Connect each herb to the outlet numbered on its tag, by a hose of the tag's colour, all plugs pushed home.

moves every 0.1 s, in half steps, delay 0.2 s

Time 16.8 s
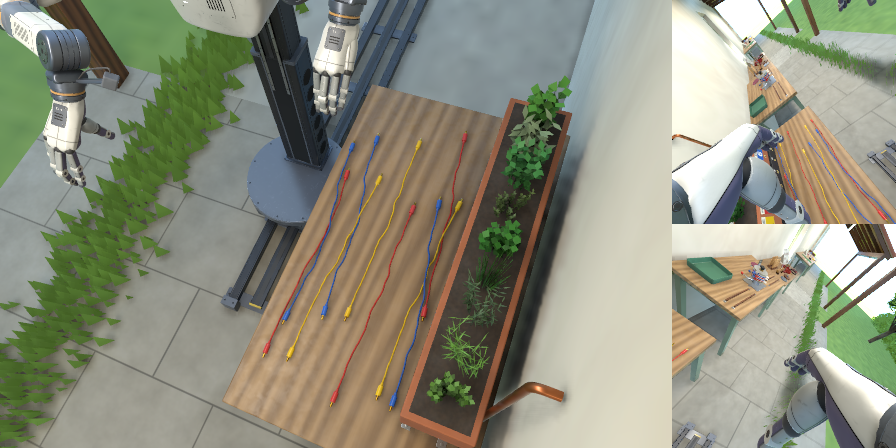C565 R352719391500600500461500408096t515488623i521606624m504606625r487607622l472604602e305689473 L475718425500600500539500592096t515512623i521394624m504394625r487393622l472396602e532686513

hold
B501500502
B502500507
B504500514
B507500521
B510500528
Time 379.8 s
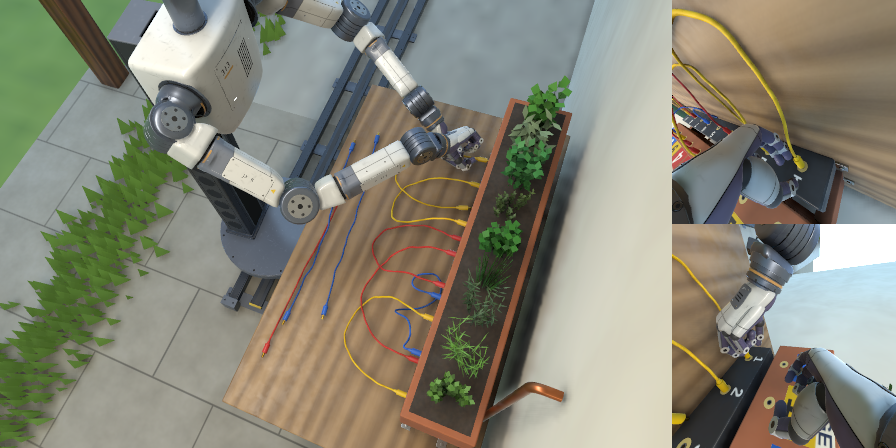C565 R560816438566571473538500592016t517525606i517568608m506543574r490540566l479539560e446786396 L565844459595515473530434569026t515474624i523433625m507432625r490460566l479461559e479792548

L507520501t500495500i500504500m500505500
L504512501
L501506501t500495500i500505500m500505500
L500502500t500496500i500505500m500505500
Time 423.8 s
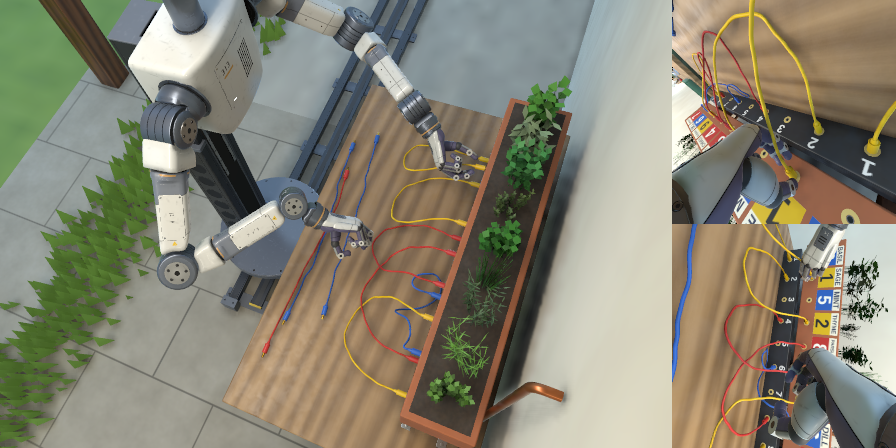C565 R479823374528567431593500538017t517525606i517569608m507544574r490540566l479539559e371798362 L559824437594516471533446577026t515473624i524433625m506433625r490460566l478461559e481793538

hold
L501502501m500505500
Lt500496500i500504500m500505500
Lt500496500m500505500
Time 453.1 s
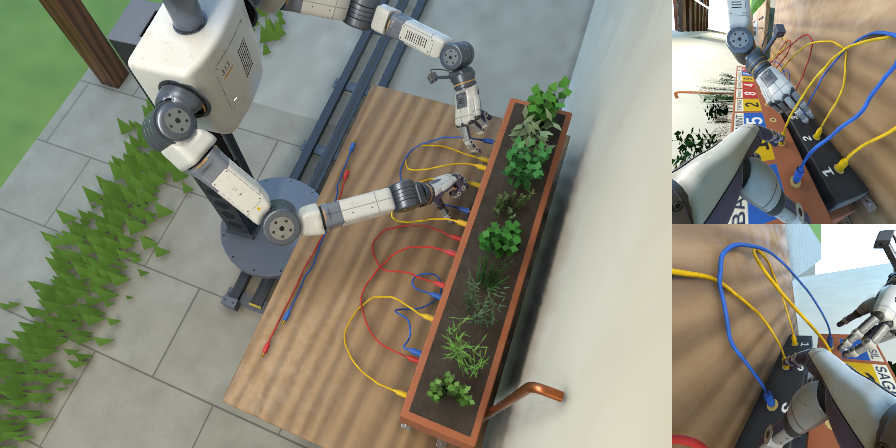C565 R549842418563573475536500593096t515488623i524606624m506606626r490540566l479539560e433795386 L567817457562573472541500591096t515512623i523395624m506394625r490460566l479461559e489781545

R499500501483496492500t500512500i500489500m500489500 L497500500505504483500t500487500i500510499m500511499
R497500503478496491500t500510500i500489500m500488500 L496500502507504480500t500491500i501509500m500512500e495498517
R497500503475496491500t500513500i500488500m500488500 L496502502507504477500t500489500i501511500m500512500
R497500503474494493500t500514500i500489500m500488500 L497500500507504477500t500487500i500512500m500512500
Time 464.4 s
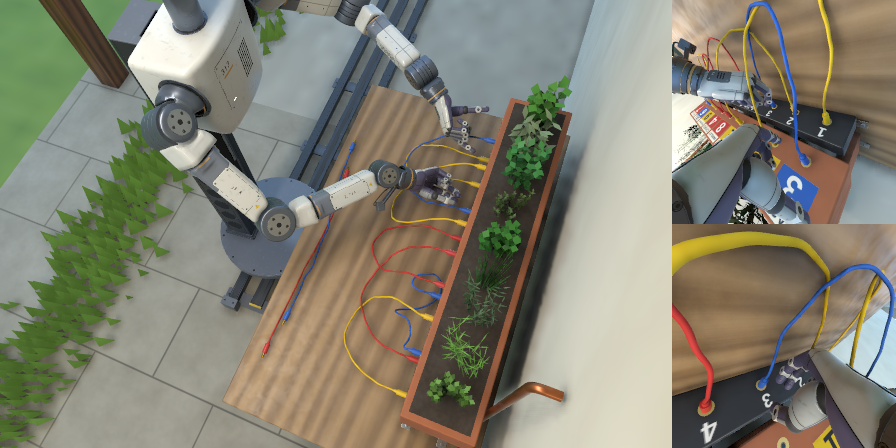C565 R547840419585514450530566570026t515526624i524568625m506567625r490541565l479539560e428802392 L565815459594516471533445577071t515512623i516394624m506457577r490460566l479461559e481786557

Rt500493501i499509502m500494496
Rt499480502i496522502m499482482
Rt500469501i496531500m499479466
Rt500469498i493528497m500485459
Rm501495470
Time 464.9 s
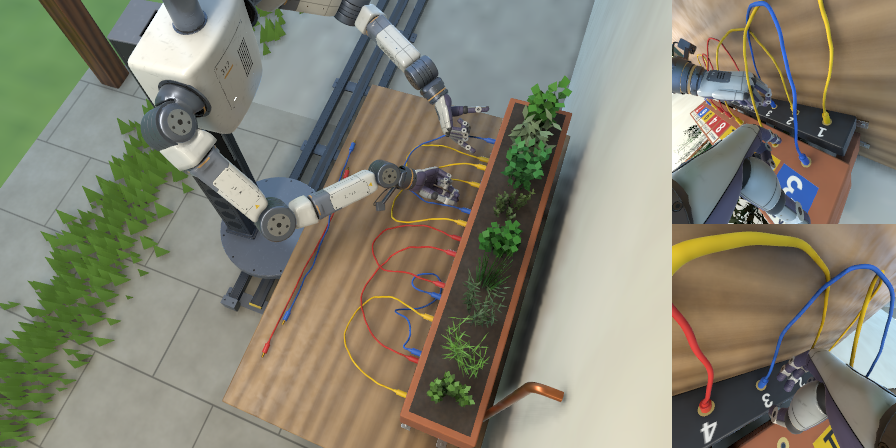C565 R546840419585514450530566569035t515519625i523578627m506559619r490541565l479539560e428802392 L565815459594516471533445577072t515512623i516394624m506456574r490460566l479461559e481786557

Ri496506498m501499485
Rm501499494
hold
Rm500500499
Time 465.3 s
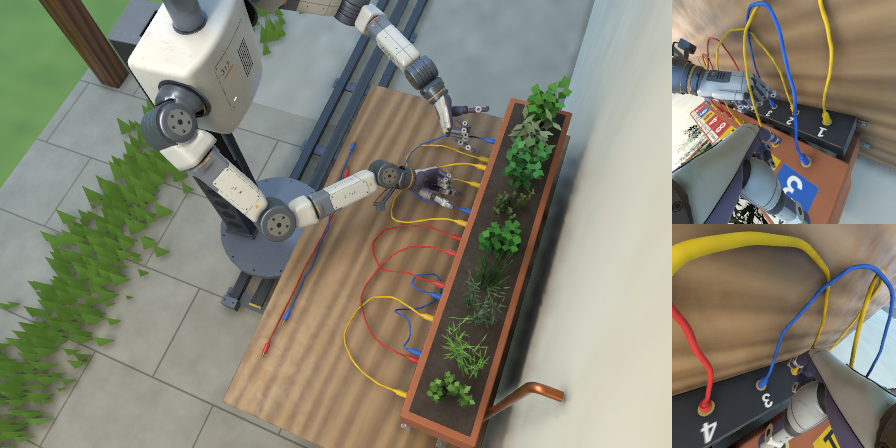C565 R546840419585514450530566569071t515489623i516605624m506544576r490541565l479539560e428802392 L565815459594516471533445577072t515512623i516394624m506456574r490460566l479461559e481786557

hold
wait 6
R494486495501506499500t500513502i499487502 L489500501500494503500t500488502i499514502
R485468489501514496500t501516500i500483500 L476500503502488504500t500484501i499518499
R472442483503524494500t500515498i500485497 L461500505502478507500t500486499i500515496
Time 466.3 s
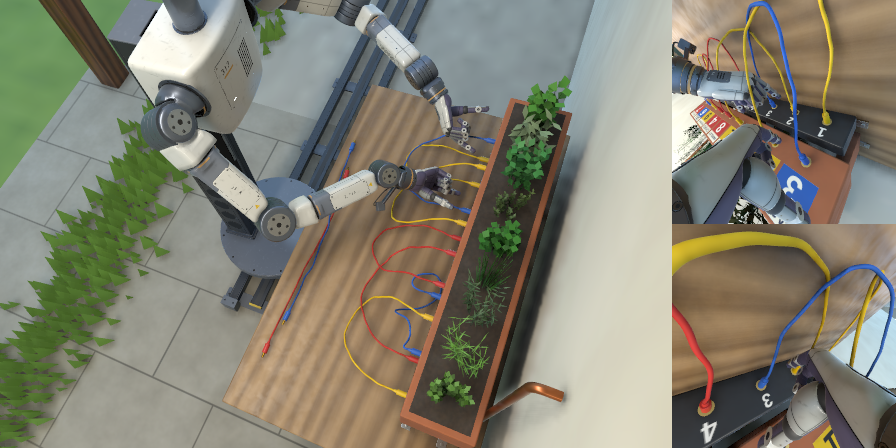C565 R546840419585514450530566569071t515488623i515605624m506544574r490541565l479539560e428802392 L565815460595516472532445577071t515512623i516395624m506456574r490460566l479461559e481786557

R463424478504530493500t500510492i500488487 L451500510500468508500t500491494i500512486
R459414474505534494500t501511485i501489484 L444504512499464510500t500490487i501511484
R456418471505538494500t501510485i501490487 L444510512498464511500t501490484i501510488
R449442467507538493500t501511490i502490494 L445516510498464511500t501489488i501510496
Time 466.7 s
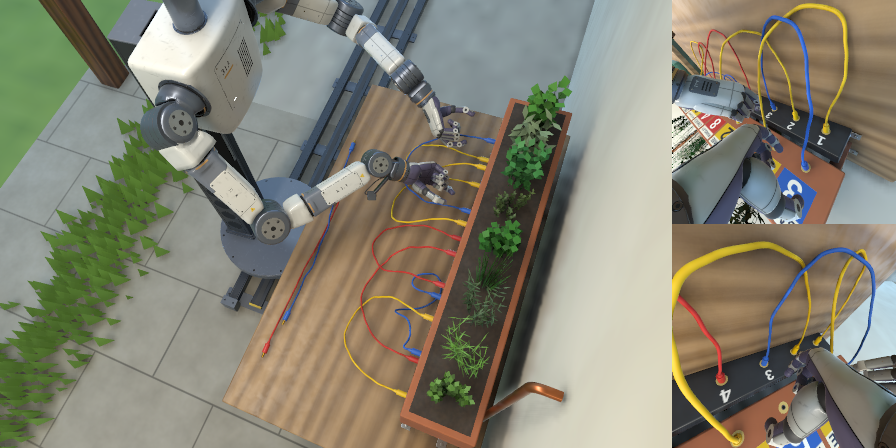C565 R539825414574513434546562564037t516510617i515580613m506544574r490541565l479539560e423805392 L555816462597522491520447582038t515491619i515421612m506456574r490460566l479461559e472797554

R438472461508538494500t500507497i499500500 L445520510496464513500t501488494i501506500
R429500453510538495500t500506498i500496499m500500499l500500499 L447522509495464512500t501490498i501505500e451548462
R423516448510536495500t500503500i500495500m500499500l501500500 L445522507495464512500t500500499i501503499
R421524445512536495500m500500501l501500500 L445522507492464512500t500499499i501507498m500500498r500500498l500499498
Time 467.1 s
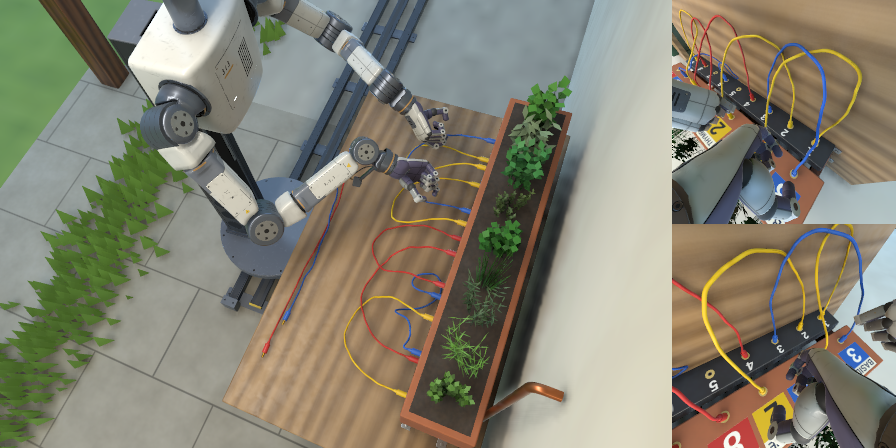C565 R528817407557514419562557554024t516520607i516574608m506544574r490541565l479539560e419808393 L545820465594530512505450586021t516479607i517429608m506456574r490460566l479461559e465804549

R421524445514536494500t500501500i500497500m500500501 L447522509491466510500i500501500m500501500r500500501l501500500
R419526446514534494500t501503500e440518492 L445524510491466510500t500497500m500500501r500500501l500500501
R419526449514534494500t501503498i501495498m500500499l500500499e440514489 L445522510489466509500r500500501
R419524446515534492500t500502500i500500499l499500500 L445522510486466509500
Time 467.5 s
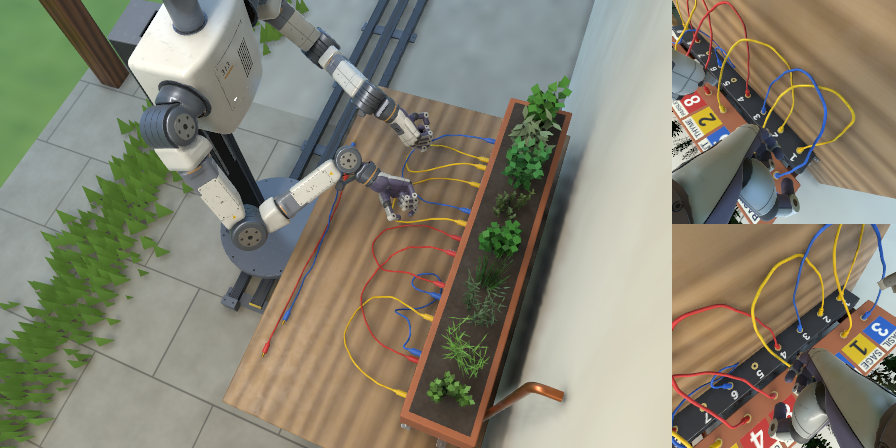C565 R508823394533521408578548540017t517524607i517569608m506543575r490541566l479539560e404814392 L532825468584540535484455588016t517476606i517433607m506457574r490460566l479461559e452814540

R421524445516532491500i500501500 L447522509486466506500
R421524445515532489500 L447522509486466506500e453518477
R418524445515534489500m500500501l501500500 L444522509486466504500e470510492
R419524446515532489500 L445522510485466502500e489502506
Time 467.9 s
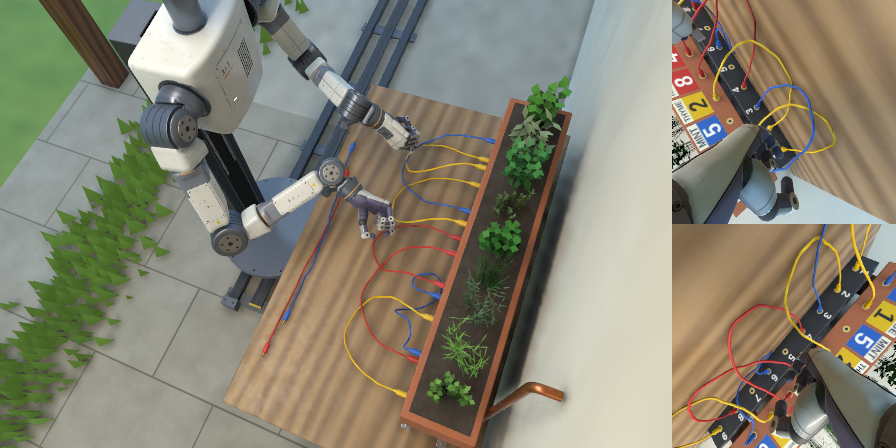C565 R490828382513531406589539525015t517526607i517568607m506543574r490541566l478539560e390816390 L520830471571549550465463586016t517475606i517432608m506456575r490460566l478461560e441819535

R419524446514532488500 L447524511483466501500e482504505
R421524448515530486500 L448522510484466499500e473506497
R419524446516532485500 L444522509484466499500e474506499
R418524445515532484500 L444520509484466497500e470506497
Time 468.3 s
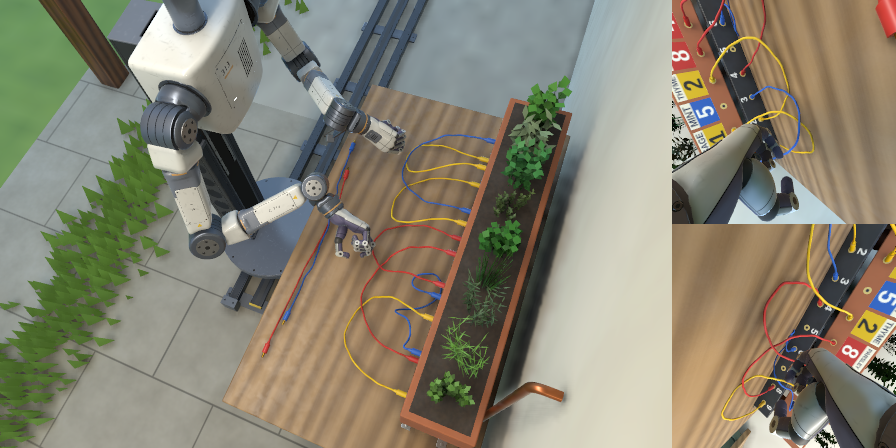C565 R473834371495541409596529508015t517526607i517568607m506543575r490541566l479539560e375816389 L508835473557556560445472579016t517475606i517432608m506456575r490460566l478461560e437820536

R419522446513530485500 L444518512486466495500e457510494
R419516446512530484500 L444514512485466492500
R416512444512530484500 L442512510485466492500
R416510444512530481500 L442510510487468491500
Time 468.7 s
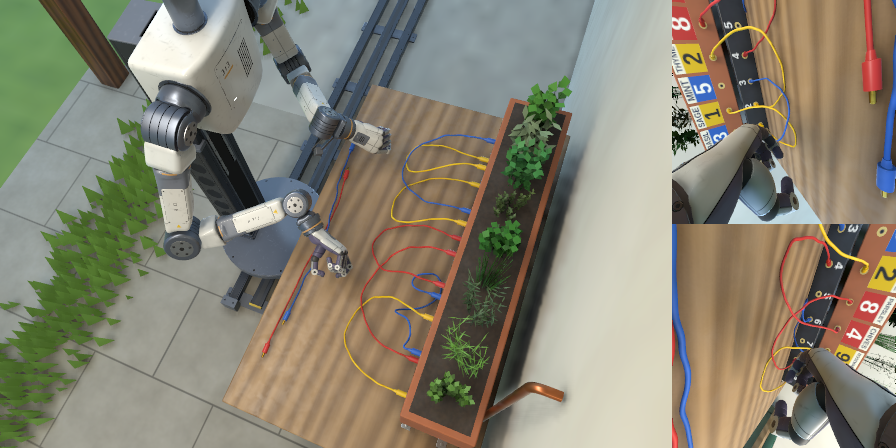C565 R457838361483550415598519491015t517526607i517568607m506543575r490541566l479539560e364814388 L497839476545561565429482567016t517475606i517432608m506456575r490460566l478461560e432821536

R416510444512530481500 L440510510490466491500
R418510445512530481500 L441510512490466491500
R421510448510528482500 L444508509490468491500
R435508458506522487500 L456506507492474491500
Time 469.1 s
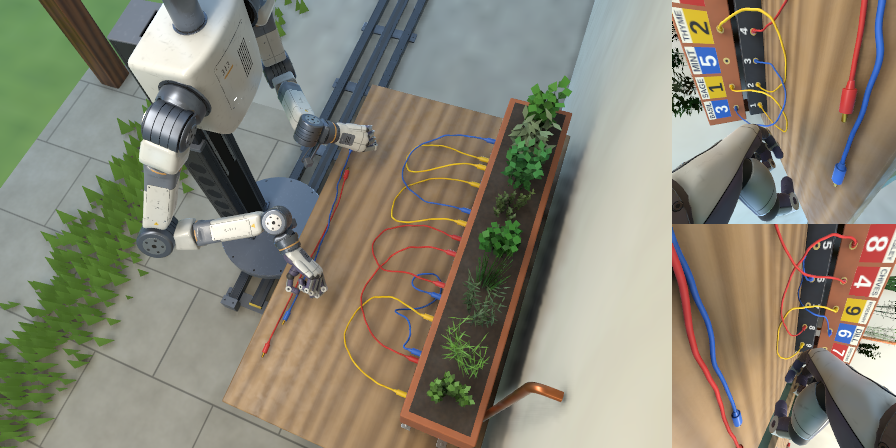C565 R437841349472562427595506468015t517526607i517568607m506543575r490541566l479539560e345808389 L483841478532565569412494547016t517475606i517432608m506456575r490460566l478461560e417823532

R456504471504516490500 L471504506495482493500e465498488
R479502487 L486504504e477498493
hold
hold
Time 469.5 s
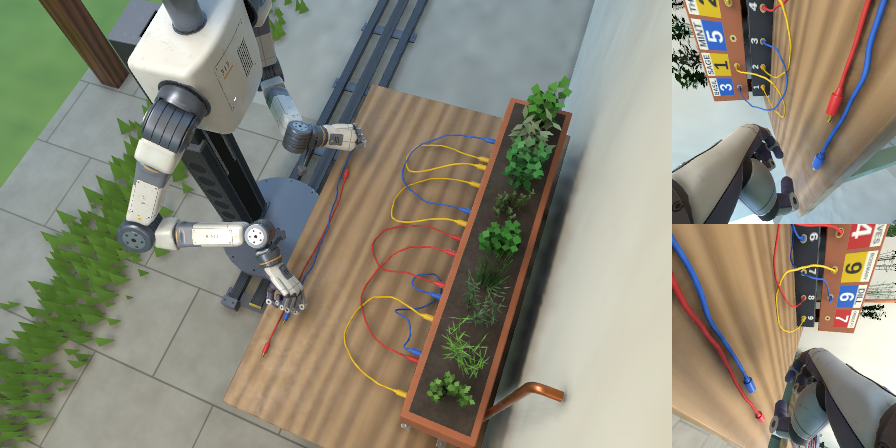C565 R427842342469567433590500457015t517526607i517568607m506543575r490541566l479539560e337805391 L475842479526567570406500534016t517475606i517432608m506456575r490460566l478461560e410822530

hold
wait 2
R499502499
hold
hold
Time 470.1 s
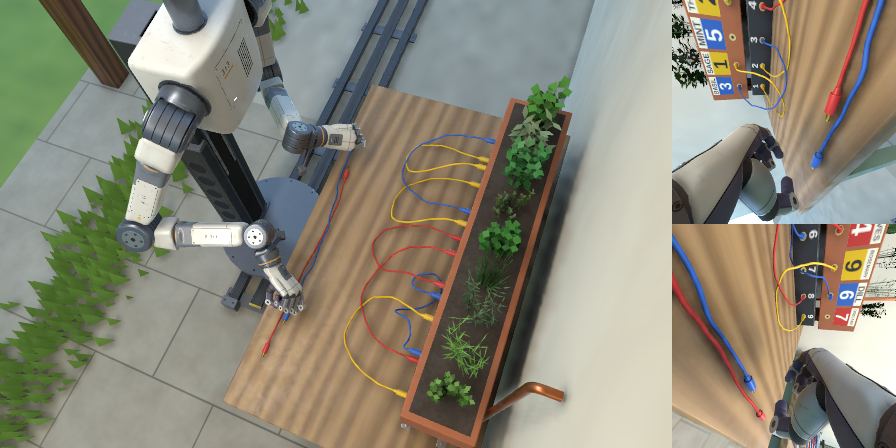C565 R427842342469567433591500458015t517526607i517568607m506543575r490541566l479539560e337805392 L476843480526567570406500535016t517475606i517432608m506456575r490460566l478461560e410822530

hold
R499510489t501505500i500496501 L500510500
R496524475 L500524500500498500500
R494538459i501495500 L500538500
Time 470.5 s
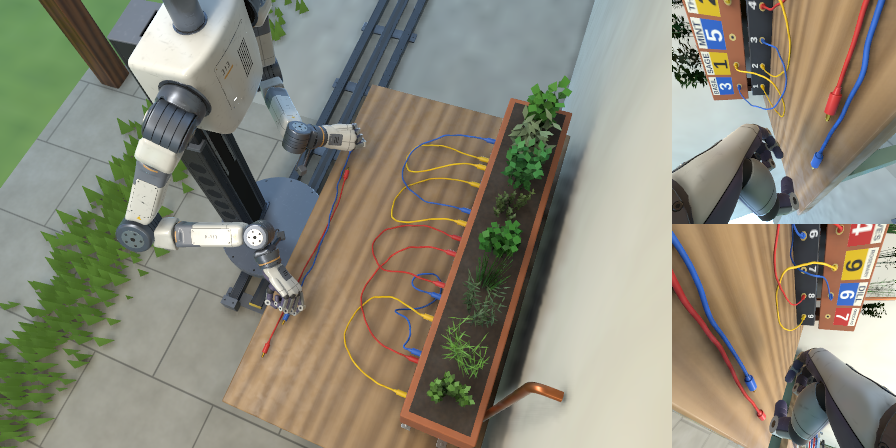C565 R426843342469567433591500458014t517527607i517568608m506543575r490541566l479539560e337805391 L476843480526567570406500535016t517475606i517432608m506456575r490460566l478461560e410822530

R492548452500498500500i501495500 L499546499
R494548459t500501500 L499548499
R496544472t499495500i499505500e504498490 L499546499
R498532487e505500494 L500534500
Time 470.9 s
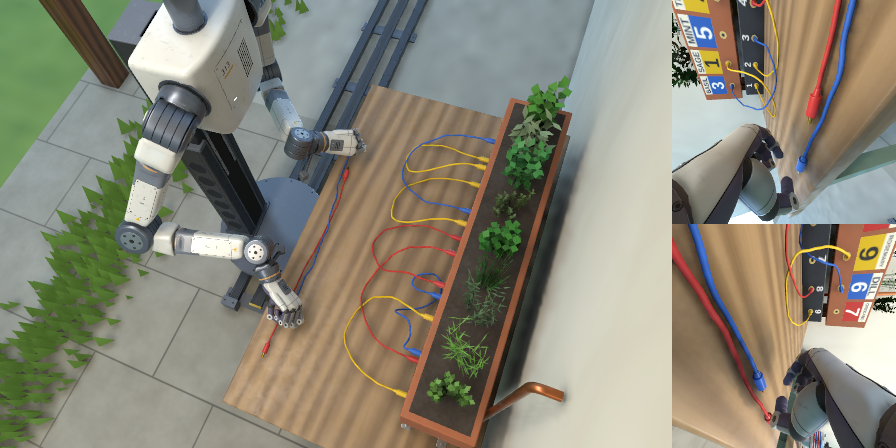C565 R425852333469567432591500458007t518531607i518562608m506543575r490541566l479539560e338804389 L476852479525567570406500534016t517475606i517432608m506456575r490460566l478461560e409822530

R501522496e503502500 L500524500
R501512501t500498500e502504504
Re500502503
Lt501500500
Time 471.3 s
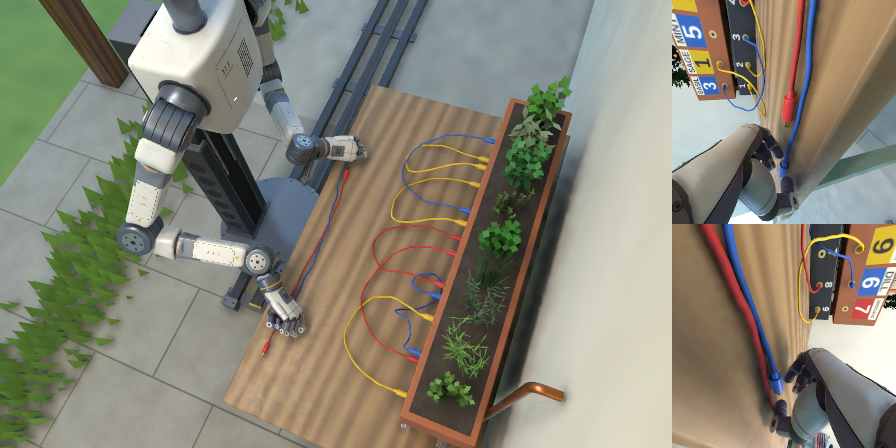C565 R425857331469567432591500458015t516526606i517568608m506543575r490541566l479539560e339804389 L476857479525567570406500534016t516475606i517432608m506456575r490460566l478461560e409822531

Rt502499500
R500502506
R501502514
R503500524t503499500
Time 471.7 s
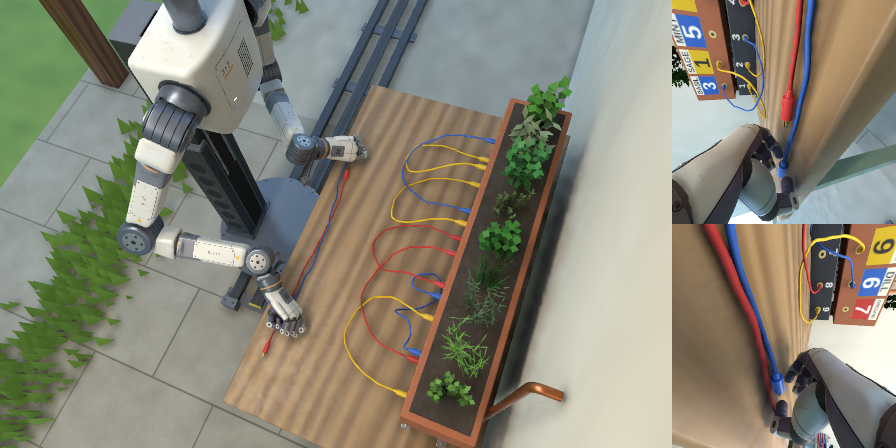C565 R425857331469567432591500458015t516526606i517568608m506543575r490541566l479539560e339805389 L475857479525567570406500534016t517475606i517432608m506456575r490460566l478461560e409822531

R504500528
R506502529
R506502529
R506502532t503499501
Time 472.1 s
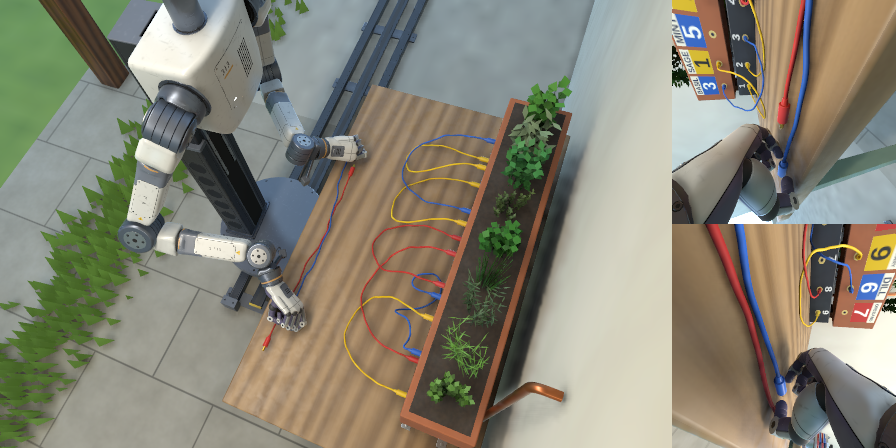C565 R426857336469567432591500458016t517525606i517568608m506543575r490541566l479539560e339805391 L475857479525567570406500534016t517475606i517432608m506456575r490460566l478461560e409822531

R506502529t502504501i501495500 Lt501495500i501505500
R503502521t501504501 Li500505500
R502502513t501504500i501495500 Li500505500
R502502507t501503500i500495500 L500502500i500505500
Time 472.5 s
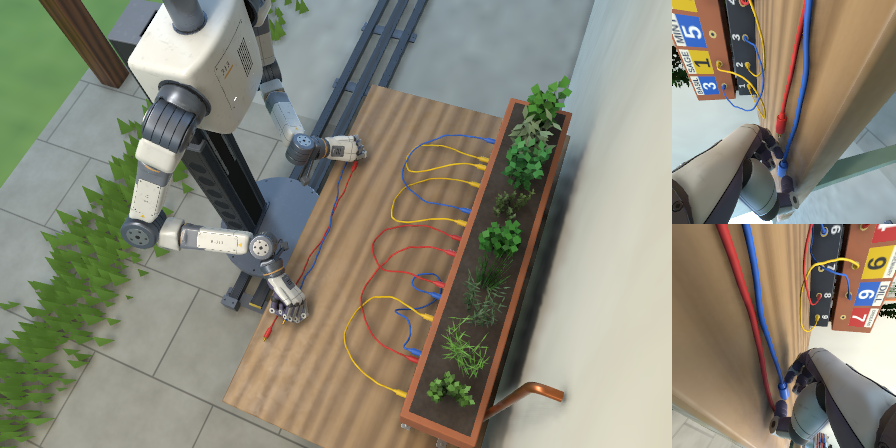C565 R427857341469567432591500458013t516526607i518566608m506543575r490541566l479539560e339807395 L475857479525567570406500534013t517473606i518434608m506456575r490460566l478461560e409822531

Ri500495500 Lt500498500i501505500
Rt502503500i500495500 Lt500498500i501505500
Rt502504500i501494500 Lt500497500i501505500
Rt502504500i501494500 Lt500497500i500505500
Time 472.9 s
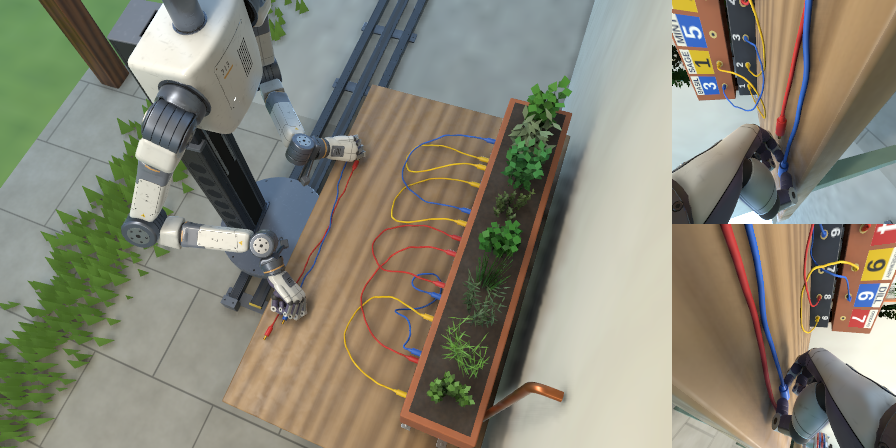C565 R427857343469567432591500458007t516530607i518559608m506543575r490541566l479539560e339807396 L475857479525567570406500534006t517469606i518439608m506456575r490460566l478461560e409822531

Rt502505499i501497499 Lt500497500i500505500
Rt502505497i501495497m500500499 Lt501498499i501504498m500500499r500500499l501500499
Rt502509495i502491494m500500497r500500497l500500498 Lt501493496i502507495m500500497r500500497l501500497
Rt502513493i502487492 Lt501489494i502511493
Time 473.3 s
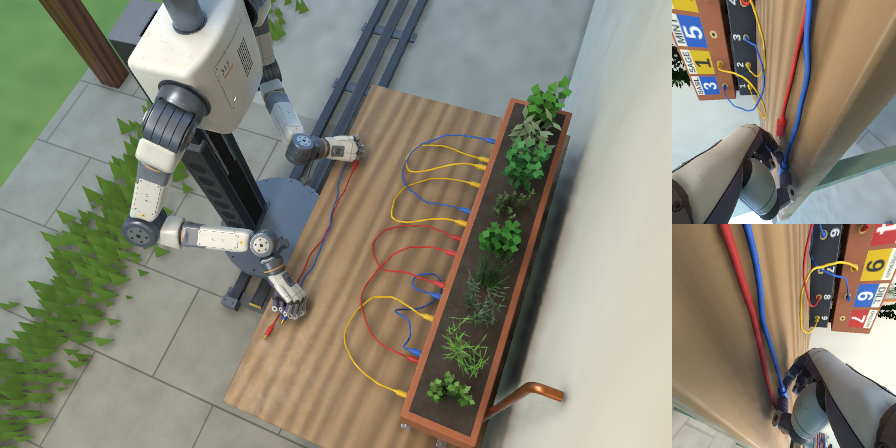C565 R427857343469567432591500458003t516532607i519557609m506543575r490541566l479539560e339807396 L476857479525567570406500534003t517467607i518442609m506456574r490460566l478461560e409822531

Rm500500497r500500497l501500497 Lt501490495i502510494m500500497r500500497l501500497
Rm500500497r500500497 Lt501489495i502512494m500500497r500500497l501500497
Rt502512494m500500497l501501497 Lm500500497r500500497
Rm500500497r500500497 Lm500500497r500500497l500500498
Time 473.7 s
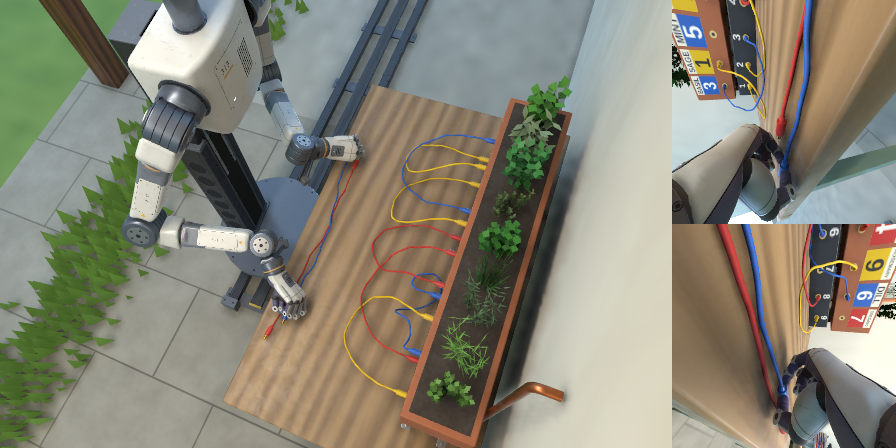C565 R427857342469567432591499458002t517533607i521557609m506543571r490540562l479539557e339807396 L475857479525567570406500534003t518466606i519442608m506456571r490460563l479461556e409822531

Lt501489494m500500497r500500497l500500498
Rm500500497r500501497l500500498
Lm500500497r500499498l500499498
Rm500500497r500501498l500500498
R504498504 L504496498m500500497
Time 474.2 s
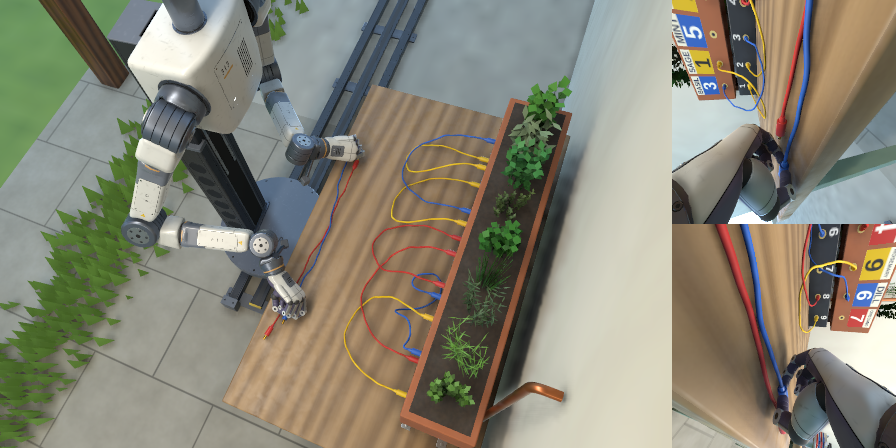C565 R427857342469567432591499458002t517533607i521557609m506544566r490541558l479540553e339807396 L475857479525567570406500534003t517466606i518442608m506456566r490460558l479461553e409822531

R512486505501498501500m500501498r499501498l500501499 L507484495m500499498r499499499l500499499
R529468507502494504500m500501498 L518470486501504501500t501491495i502510494
R547454510502486507500t502508496i499490495l500501499 L528460477502512504500t500495497i501507496m500499499r500499499l500499499
R569452516503476508500t501505497i498492496m500501499r500501499l500501499 L539462465503520508500t500495498i501506497r500499499l500499499
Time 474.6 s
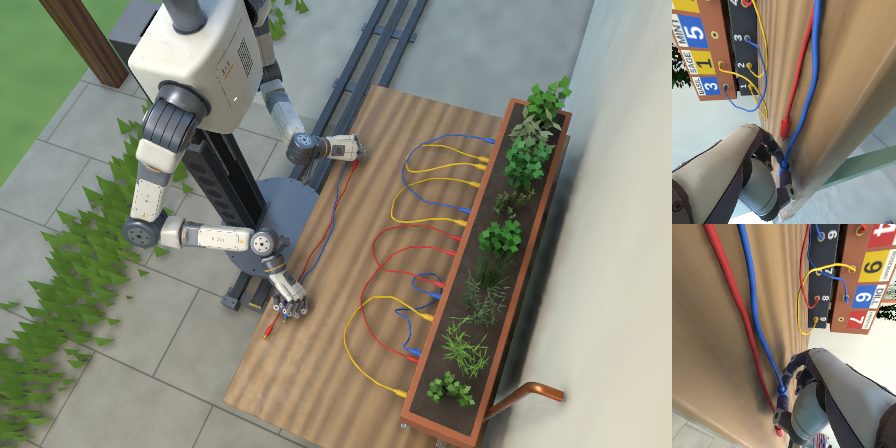C565 R428855343470567432591500459002t517533607i522557609m506544564r490542557l479540552e339808395 L476855479525567570406500534003t518466606i518442608m506455563r490459557l479459552e409822530

R583458518503470511500 L547472459505528510500
R589462521503466511500 L551476455506532511500r500498499
R589462521502466513500 L552478458506532511500t500494497i501507496e555500490
R589462523502464513500 L552478458505534510500t501493496i502508495
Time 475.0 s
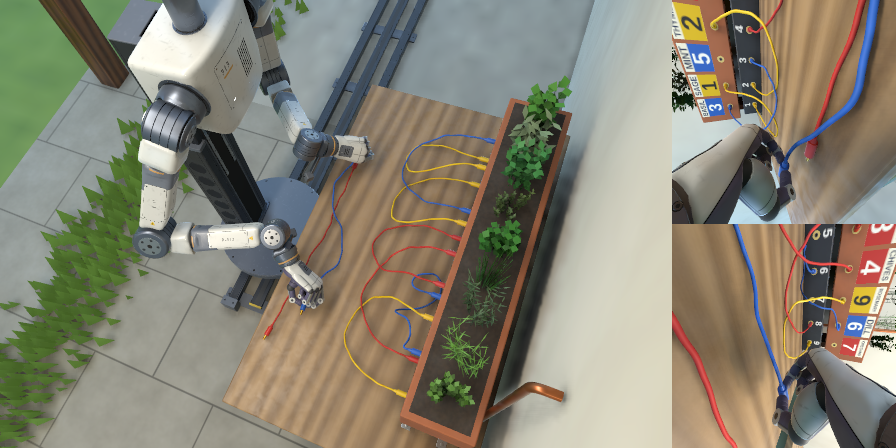C565 R443845346477566429597507476003t517533607i518557609m506545562r490543556l478542551e347809388 L485848471533566567413493549003t517467607i518442608m506455563r490458556l478458551e416823526

R590462522501464511500 L552478458506534508500t501492496i502509495
R590464522502464510500t501508496i502491495 L550478456505534507500t501491495i502510494
R589464521502464507500t500509495i502489494 L550476456506534505500t501489494i502511493e560490492
R589464521500462506500t501510494i503488493 L549474458504534504500i502512493e580484504
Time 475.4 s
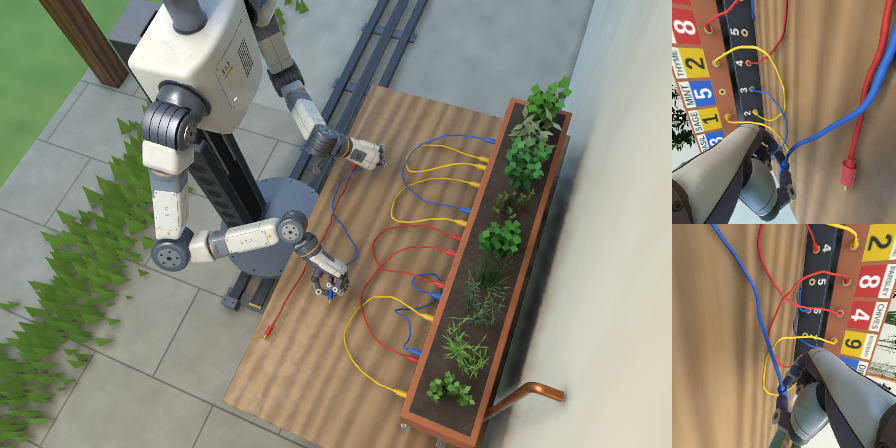C565 R465837352492566425598517504003t517533607i518557609m506545562r490543555l478542551e365808376 L498843461545566560430485569003t518467606i519442608m506455562r490457556l478458550e429822523

R590464522499462504500t501511493i503487492 L550472459504534504500e580480504
R589466523500462503500t501512493i501487492 L549472461503534503500
R590464522501462501500 L547472459501536501500
R589464521501462499500 L547470459499536501500
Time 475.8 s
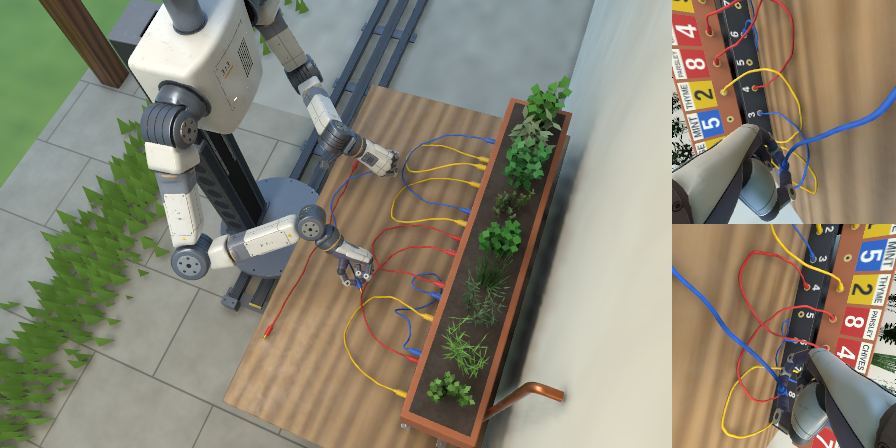C565 R482830356507565424594521527003t516533607i521557609m506545562r490543555l478542551e376806371 L507838452556565552447480582003t518466606i518442608m506455562r490457556l478458550e441819523

R589464521501462496500i503486491 L547470459499534501500
R588466522504462496500 L549470461497534500500
R588466522505464494500 L549472461496534499500
R577484518507464493500 L549470461494534500500
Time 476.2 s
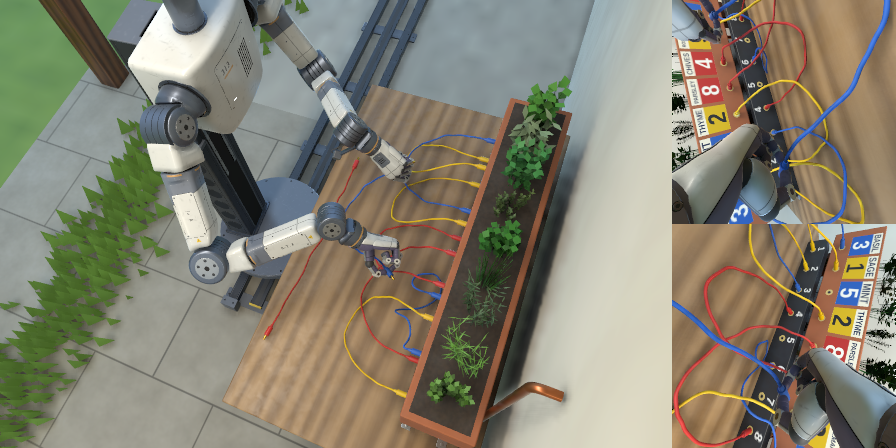C565 R504822361530566431581520555003t516533607i519557610m506545562r490543555l478542551e393801365 L519831442567565534472480594003t518466606i518442608m506455562r490457556l478458550e455814522

R563512516508462491500 L547470459493534499500
R542548510509462492500 L547470459490536499500
R522578506509464492500 L547472459490536499500
R510598504511464491500 L550470459489534501500
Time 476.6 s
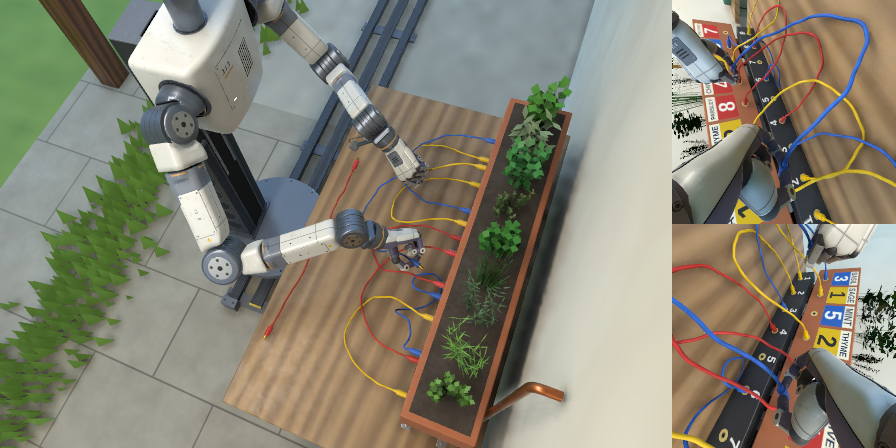C565 R518822365548567443567513573003t516533607i519557609m506545562r490543555l478542551e400797363 L528825434573566516493483598003t518466606i518442608m506455562r490457556l478458550e462810522

R509602502512466492500 L549470461489532503500
R514590505511470494500t503513493 L547480462489534503500
R522572514508476494500t503511494i502488492 L543496466487534502500
R531548531507484495500t502507496i501491495 L542516474487530502500
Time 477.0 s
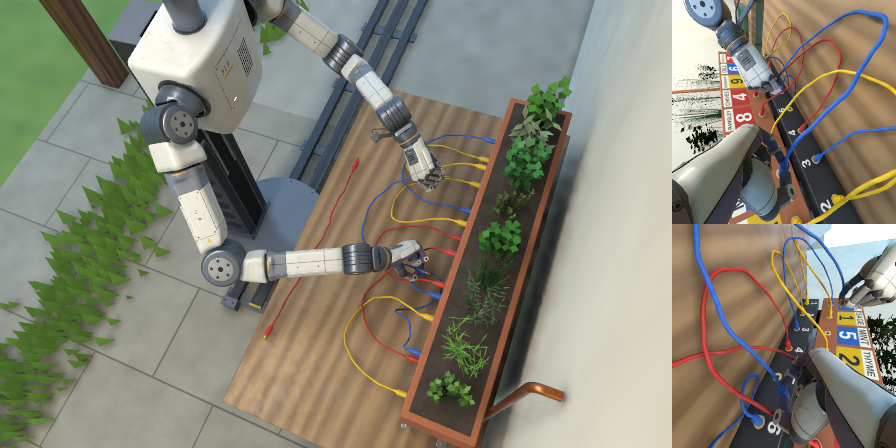C565 R522841366563567462548504588003t516533607i519557609m506545562r490543555l478542551e400795361 L538819424574567493517491598003t518466606i518442608m506455562r490457556l478458550e473802522

R539524543t502506497 L540532479489526503500
R536508543 L535532485492518503500
R526504531 L526522489
R514502518 L515510492t501491495i502510494
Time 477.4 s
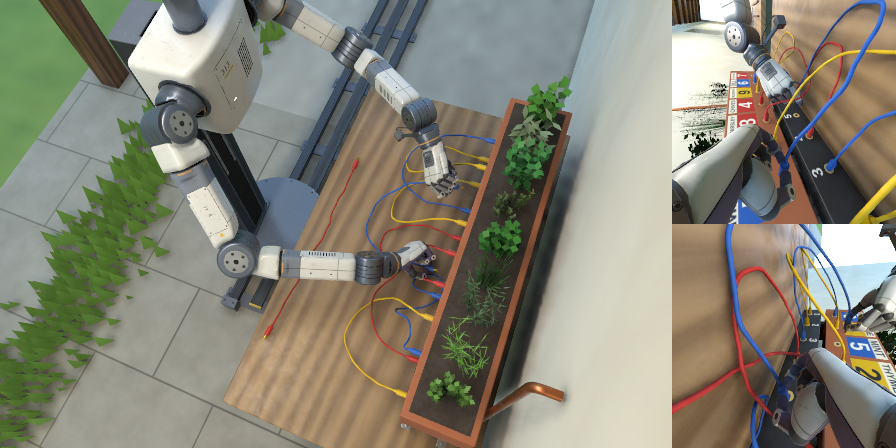C565 R529849373568567471539500592003t517533607i518557609m506545562r490543555l478542551e408798367 L547823418570567474537499593003t518466606i518442608m506455562r490457556l478458550e481794522

Rt501508496 L505502497500502500500t500495497i501507496
Rt501509495i502490494 L500502500t500496498i501506497
Rt501510494i502489493
Rt501512494i503488493
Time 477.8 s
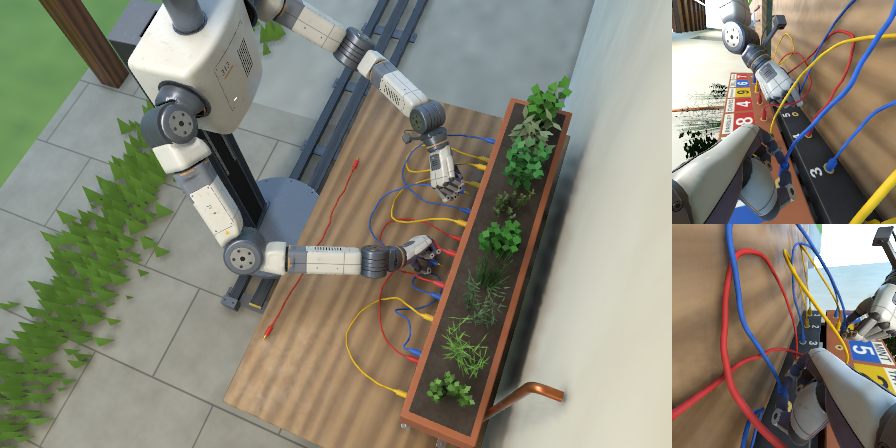C565 R531850376568567471539500592004t518533608i518557609m506545562r490543555l478542551e412798370 L550825417569567471539500592003t518467606i518442608m506455562r490457556l478458550e482792519

Rt501513493i503487492
Rt501514492i503486491
hold
hold
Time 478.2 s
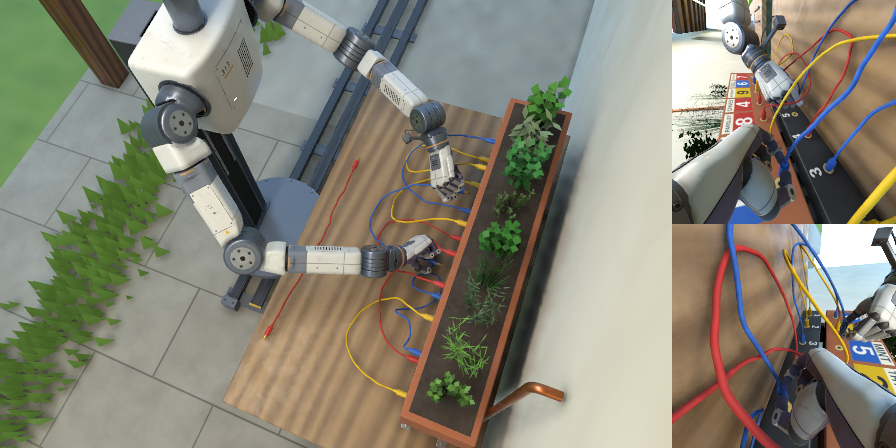C565 R531850376568567471539499592003t517533608i518556609m506545562r490543555l478542551e412798370 L549825417568567471539500592003t518467606i518442608m506455562r490457556l478458550e482792519

R508502497502498507500t501513493i502487492 L508500497500500503500
R521502492505496515500i503486491 L521500489502502504500
R531500490507496517500 L528500487503504505500
R529500488505498515500i500487492 L525500487
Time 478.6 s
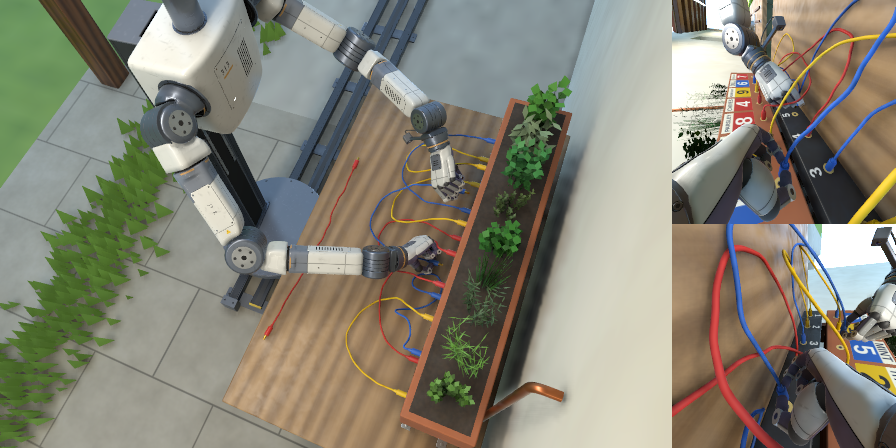C565 R533850376566571473538500593003t517533607i521556609m506545562r490543555l478542551e415797370 L551825416567568471540500592003t518467606i518442608m506455562r490457556l478458550e483791517

R518500492t502514492i503486491 L518500492500500503500
R511498494502500504500 L511498494
R507498495
R508498494 L504500498
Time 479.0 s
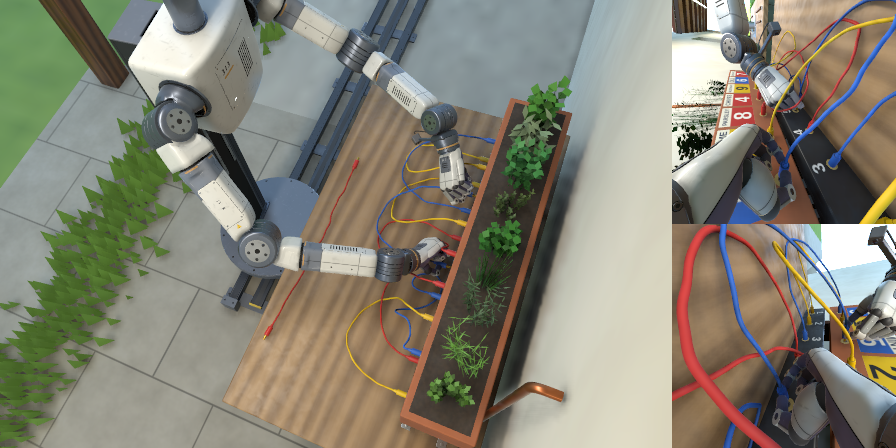C565 R536850375562575476536500593003t517533608i518556609m506545562r490543555l478542551e422794372 L555825414565570471541500591003t518467606i518442608m506455562r490457556l478458550e485788512

L504502498
hold
Lt500495497i502507496
R504498496
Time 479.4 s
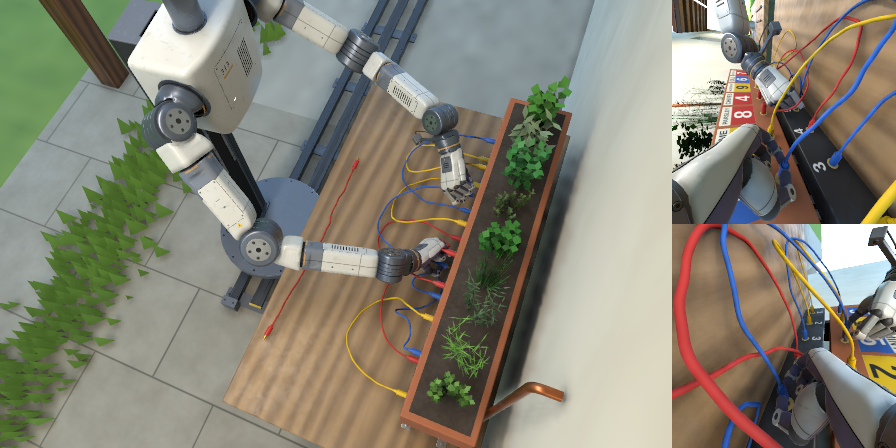C565 R537850374562575476536500593003t517533608i518556609m506545562r490543555l478542551e423794373 L555825414566570471541500591003t518467606i518442608m506455562r490457556l478458550e485787512

hold
Lt499496498i500506497
hold
Lt499495497i500507496
